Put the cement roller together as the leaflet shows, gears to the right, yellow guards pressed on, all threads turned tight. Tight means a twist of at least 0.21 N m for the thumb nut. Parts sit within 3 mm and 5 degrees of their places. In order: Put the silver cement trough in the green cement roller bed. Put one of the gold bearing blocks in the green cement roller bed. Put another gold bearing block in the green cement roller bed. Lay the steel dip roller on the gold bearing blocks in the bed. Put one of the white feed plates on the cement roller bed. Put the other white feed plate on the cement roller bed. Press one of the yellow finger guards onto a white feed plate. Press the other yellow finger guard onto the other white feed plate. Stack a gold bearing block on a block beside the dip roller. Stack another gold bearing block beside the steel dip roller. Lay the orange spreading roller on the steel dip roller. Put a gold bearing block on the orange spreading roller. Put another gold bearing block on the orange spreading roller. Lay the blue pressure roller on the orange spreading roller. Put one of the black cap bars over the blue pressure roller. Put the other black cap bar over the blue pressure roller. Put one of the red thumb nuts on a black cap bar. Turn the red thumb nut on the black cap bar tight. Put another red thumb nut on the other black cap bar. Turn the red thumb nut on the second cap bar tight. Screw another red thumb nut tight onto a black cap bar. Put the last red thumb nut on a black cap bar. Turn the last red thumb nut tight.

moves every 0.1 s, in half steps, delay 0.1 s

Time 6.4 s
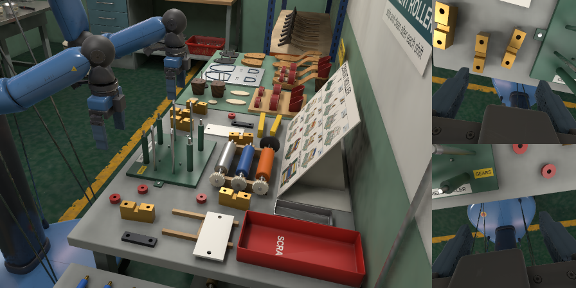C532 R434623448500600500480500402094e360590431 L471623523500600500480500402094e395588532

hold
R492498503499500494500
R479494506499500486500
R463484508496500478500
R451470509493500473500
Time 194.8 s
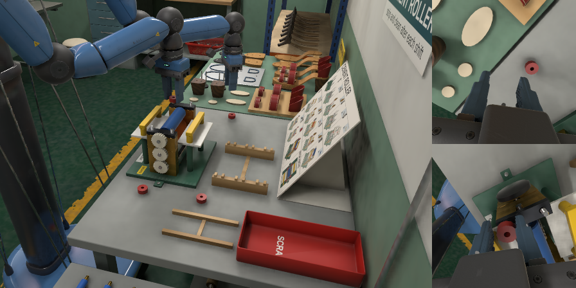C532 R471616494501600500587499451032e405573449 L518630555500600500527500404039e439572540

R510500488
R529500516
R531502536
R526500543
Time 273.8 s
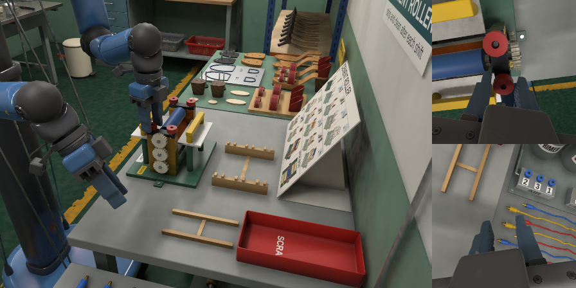C532 R457616380555583486519472406033e362581436 L461616452500600500445500417034e413579513

L498498500
L498484500
L500472502
L508476503497500494500
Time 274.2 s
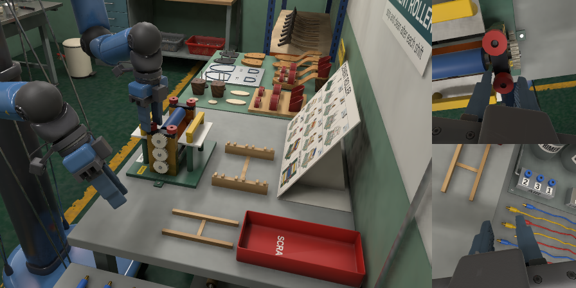C532 R457616380555583486519472406033e362581436 L461614452500600500444500417034e414578513

L519482509494500489500
L536478525492500483500
L552468541491500477500
L569456559490498471500
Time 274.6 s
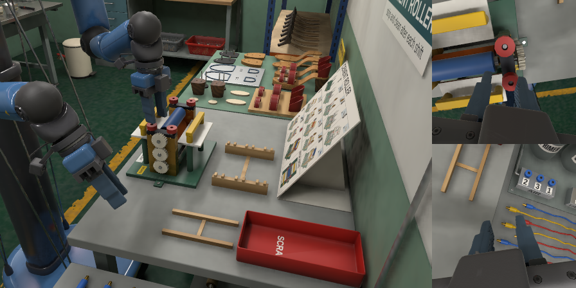C532 R457616380555583486519472406033e362581436 L467609456510599495444502417034e412580517

L579448574491498467500
L584442579493500465500
L584442579495500464500
L579446576495498466500
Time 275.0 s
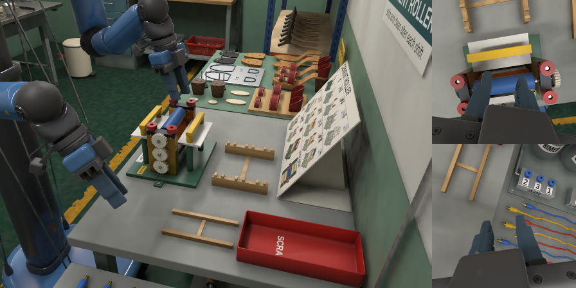C532 R457616380555582486519472406033e362581436 L484597473535593489446510417034e409581524

L572450569496498468500
L556460553497500476500
L537472535498500484500
L519486518
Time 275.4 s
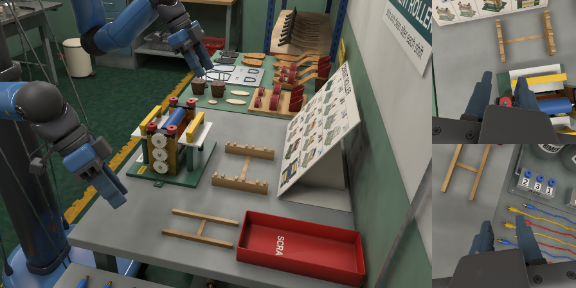C532 R457616380555582486519472406033e362581436 L498587486552584486449518416034e408581527

L505496505499500496500
L500498500
hold
hold
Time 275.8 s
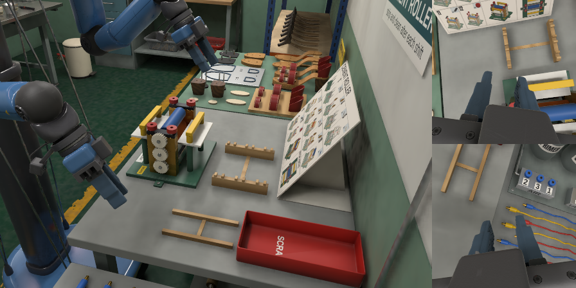C532 R457616380555583486519472406033e362581436 L499586488555582486449519416034e408581527

hold
hold
hold
hold
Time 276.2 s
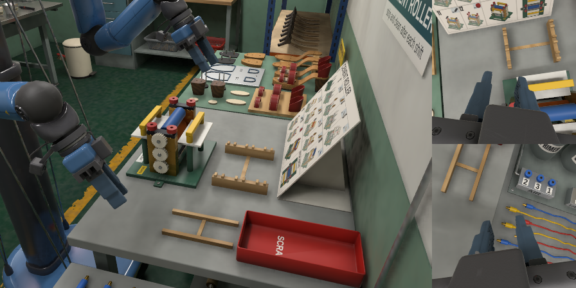C532 R457616380555583486519472406033e362581436 L499586488555582486449519416034e408581527

hold
hold
hold
hold
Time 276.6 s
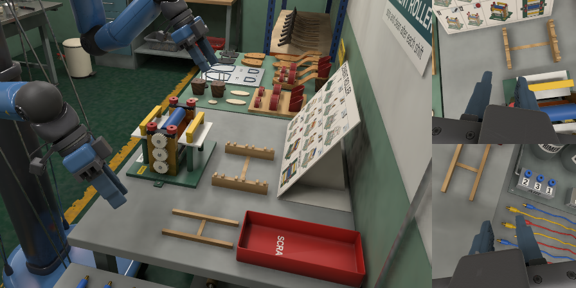C532 R457616380555583486519472406033e362581436 L499586488555582486449519416034e408581527

done
